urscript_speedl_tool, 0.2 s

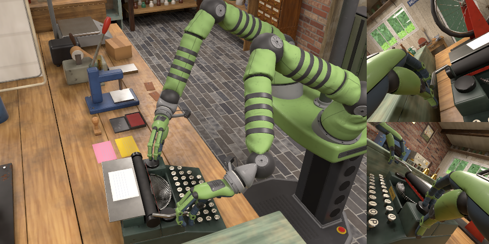R -92 829 979, -16 78 -61, -19 -63 -75, 45, tips 15 11 146, 23 70 143, 6 71 144. L 17 790 665, -45 87 -21, 79 50 36, 18, tips 15 -25 146, 23 -58 144, 6 -57 144. Camera 945, 0 57 82, 100 0 0

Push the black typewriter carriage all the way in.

speedl(in_tool([0.000, 0.000, 0.000, 0.00, 0.00, 0.00]), a=5) # right
rq_move(161) # right
set_thumb([0.000, 0.000, 0.000]) # right
set_index([0.000, 0.000, 0.000]) # right
set_middle([0.001, -0.004, -0.005]) # right
speedl(in_tool([0.054, 0.008, -0.005, 0.01, -0.02, -0.01]), a=5) # left
rq_move(217) # left
set_thumb([0.000, 0.000, 0.000]) # left
set_index([0.005, 0.005, 0.002]) # left
set_middle([0.000, 0.000, 0.000]) # left
